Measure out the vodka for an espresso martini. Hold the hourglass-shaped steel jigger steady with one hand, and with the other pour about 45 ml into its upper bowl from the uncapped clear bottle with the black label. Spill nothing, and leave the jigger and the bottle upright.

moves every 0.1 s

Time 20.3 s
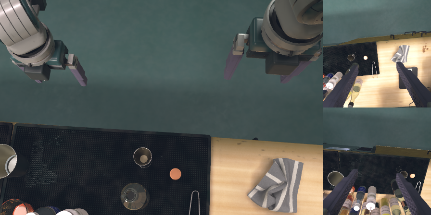C574 R447664311500600500600500492080e426610362 L537631300500600500600500492080e584594318

hold
R501500500500503500500 L498501499500498500500
R503499501500507500500 L495502498500494500500
R506498501500512500500 L492505497500489500500e496494500
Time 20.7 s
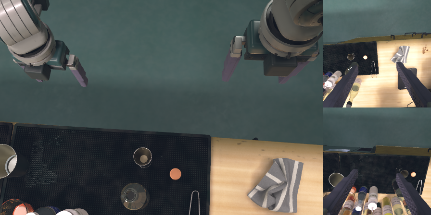C574 R448664311500600500599500488080e426610362 L536631300500600500600500495080e583594318

R509497501500517500500 L489507497500484500500e495490500
R510497501500520500500 L487507496500481500500e492490500
R510497501500521500500 L485507496500480500500e488496500
R510496501501521499500 L485507495500480501500e489495500
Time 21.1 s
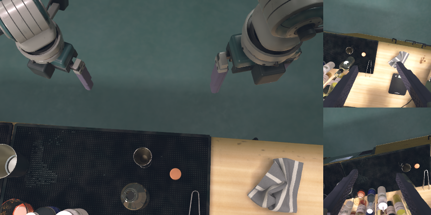C574 R452663312500600500592500461080e427611361 L531634298500600500598500522080e580591318

R510496500502521499500 L485508496501481501500e488497500
R510497500503521498500 L486508496503481501500e489497501
R509497500505520497500 L486508497505482502500e488500501
R509497500506519495500 L486507497506482503500
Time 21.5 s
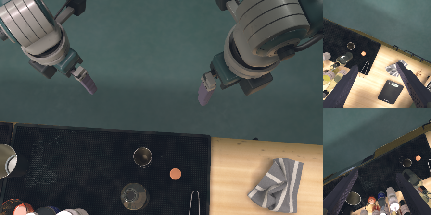C574 R455662312502600504580500440080e429612358 L526637297499600504590499543080e575590318

R509497499507519493500e503497493 L486506497507483505500
R509497499507518492500e502494494 L486506498507483506500
R509497498507518491500 L486506498508484506500
R509497498508517490500 L486506498509484507500
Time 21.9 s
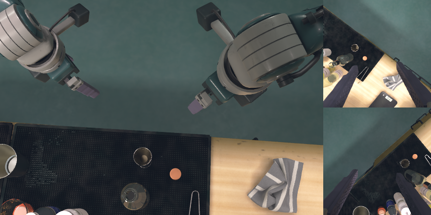C574 R459660312514598511563500422080e430611356 L521639296490599513578500562080e572592318

R508496496508516489500 L485505497508485508500
R508496495507516488500 L486505497508485509500
R508496495506516488500 L486505498508485510500
R508497495506516488500 L486505498508485510500
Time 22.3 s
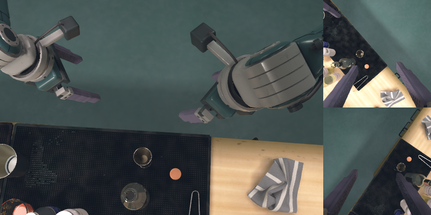C574 R462659310534593516542500409080e431612354 L515641295473594521562500578080e571595318

R508497494505515487500 L486505497508486511500
R507496492504515486500 L486504497507486511500
R506496491504515486500 L487504497507486512500
R506496490504515485500 L486504497506486512500
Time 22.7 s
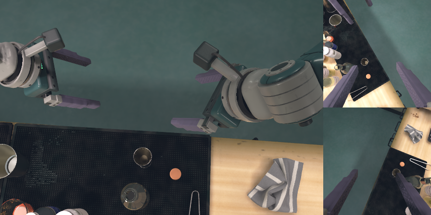C574 R465657307554583513523500403080e432614354 L509643293456587523546500589080e574600318

R506495490503515485500 L486504496506487512500
R506495489501515485500 L486503496505486513500
R505495488501515486500 L487503495505486513500
R504495487500515485500 L487503495504486513500
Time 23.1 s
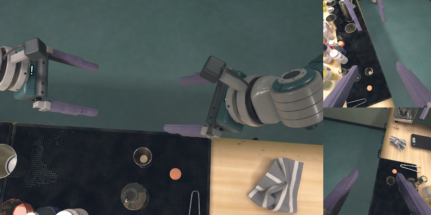C574 R467655302571571502503500400080e432616356 L504644292438576519529500596080e579607319

R503495486500515485500 L486503495503486513500
R503495486499515485500 L487504495503486513500
R503495485498515486500 L487504494502486513500
R502495484497516486500 L487504494502486513500
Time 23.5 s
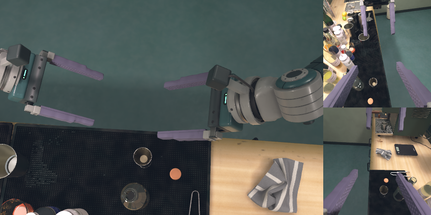C574 R468654298581557488486500401080e431619359 L499646290425565510513500599080e585615321

R501494483496516486500 L487503494501485513500
R501494482496516487500 L487503493500485513500
R500494481496516488500 L487503492499484512500
R499495480495517489500 L487504492499484511500
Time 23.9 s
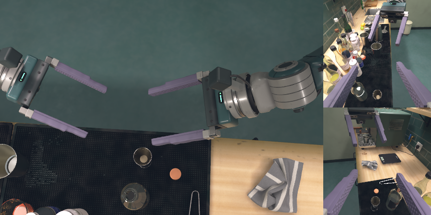C574 R468651290585540465462500407080e431623364 L494647287414550491490500599080e588623326

R499495479495518489500 L488504493498484511500
R498495478495518490500 L488505492498484510500
R497495477495519491500 L487505492498483509500
R496495476495520494500 L486505493498483507500e485530520
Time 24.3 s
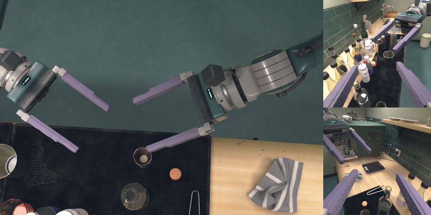C574 R468649281578526443441501419080e431627369 L489649284412539471469500595080e589629330

R496496477496520496500 L486504494498483506500e472540532
R496496479497517497500 L490505492498484504500e467538536
R496497484498513498500 L494505492499486502500e470526530
R497498490499508499500 L498504494499491500500e480515519
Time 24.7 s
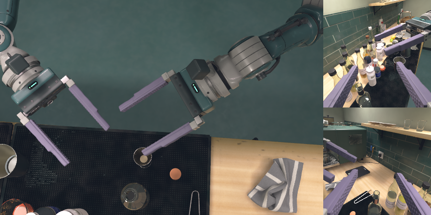C574 R467648274566521428426500432080e432630372 L485650281417534456453500588080e578642341

R499499496499504500500 L499502498
hold
hold
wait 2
R500503500 L500503500
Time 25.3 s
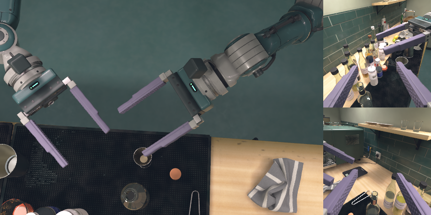C574 R466648273564521426424500435080e432630373 L485651281419534452450500586080e576644344

R500507500e500506500 L500507500e499506500
R500511500e500512500 L500512500e499512500
R500516500e499517500 L500516500e499518499
R500519500e499521500 L500519500e500521499
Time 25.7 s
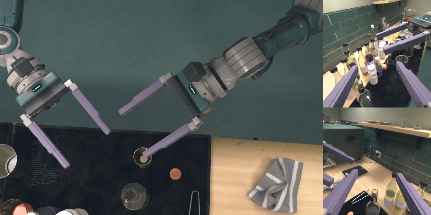C574 R466652273564521426424500435080e432634373 L485655281419534452450500586080e576648344

R500524500e500524500 L500524500e500523500
R500528500e502526500 L500528500e500524501
R500529500e502526500 L500529500e500524501
R500526500e501525500 L500526500e500524500
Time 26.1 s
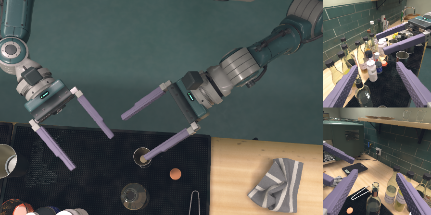C574 R466660273564521426424500435080e433643373 L485664281419534452450500586080e576657344

R500525500e500524500 L500525500e500524500
R500524500e500524500 L500524500e500524500
R500525500e500524500 L500524500e500524500
R500523500e499523500 L500523500e500524500
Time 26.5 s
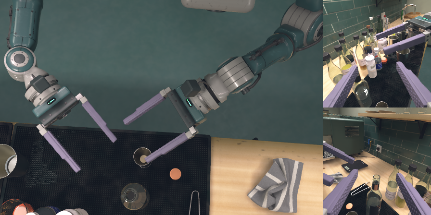C574 R466670273564521426424500435080e433653373 L485673281419534452450500586080e576666344

R500524500e500523500 L500523500e500524500
R500522500e500523500 L500522499e500523500
R500523500e500524500 L500524499e500523500
R500523500e500523500 L500523500e500523500
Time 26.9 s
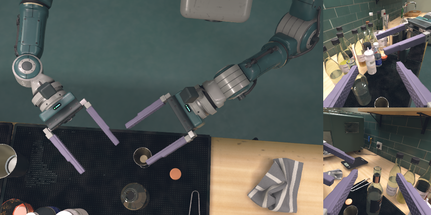C574 R466680273564521426424500435080e433662373 L485684281419534452450500586080e576675344

R500523500e500523500 L500523500e500523500
R500523500e500523500 L500523500e500523500
R500523500e500523500 L500523500e500523500
R500524500e500523500 L500523500e500523500
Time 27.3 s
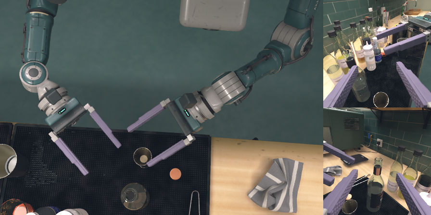C574 R466689273564521426424500435080e433671373 L485693281419534452450500586080e576684344

R500523500e500523500 L500522500e500523500
R500522500e500523500 L500523500e500523500
R500522500e500523500 L500523500e500523500
R500523500e500523500 L500524500e500523500
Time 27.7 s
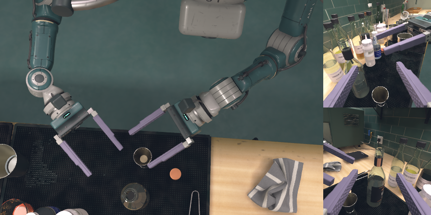C574 R466697273564521426424500435080e433680373 L485700281419534452450500586080e576693344

R500523500e500523500 L500523500e500523500
R500523500e500523500 L500523500e500523500
R500523500e500523500 L500523500e500523500
R500522500e499522500 L500522500e500523500
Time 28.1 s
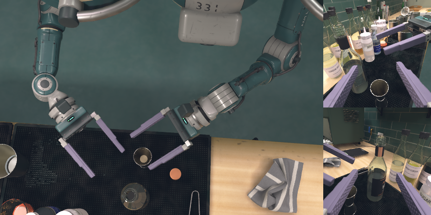C574 R466707273564521426424500435080e433689373 L485710281419534452450500586080e576702344

R500523500e499523500 L500523500e500523500
R500523500e500523500 L500522500e500523500
R500522500e499522500 L500521500e500523500
R500518500e498520501 L500517500e500522499
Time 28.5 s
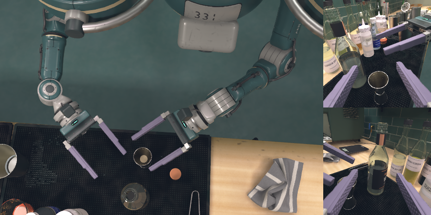C574 R466716273564521426424500435080e433697373 L485719281419534452450500586080e576711344

R499512500e497516501 L500513500e500518498
R499507500 L500508500e500511499
Le500504500
hold
